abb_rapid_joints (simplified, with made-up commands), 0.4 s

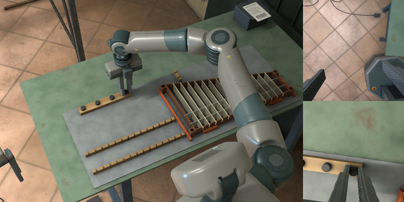R joints 98 30 -105 77 -81 80 57, 718 -213 37, 0 0 -100, -21 -98 0, 18. L joints 129 61 -110 112 -67 97 -130, 505 365 238, 0 0 -100, 0 -100 0, 128. Torso joints 630. Base. Camera -139 324 1257, 49 -38 -79, -61 -79 0
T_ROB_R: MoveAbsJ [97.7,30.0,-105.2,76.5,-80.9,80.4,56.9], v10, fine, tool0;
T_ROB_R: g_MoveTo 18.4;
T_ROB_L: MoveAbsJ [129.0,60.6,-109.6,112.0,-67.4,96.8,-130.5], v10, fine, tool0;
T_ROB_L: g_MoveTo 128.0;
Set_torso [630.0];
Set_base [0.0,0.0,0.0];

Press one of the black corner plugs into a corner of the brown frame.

T_ROB_R: MoveAbsJ [101.5,33.5,-104.2,79.9,-79.2,84.0,56.7], v100, fine, tool0;
T_ROB_R: g_MoveTo 0.0;
T_ROB_L: MoveAbsJ [129.0,60.6,-109.6,112.1,-67.4,96.9,-130.4], v10, fine, tool0;
Set_base [0.1,0.0,0.0];
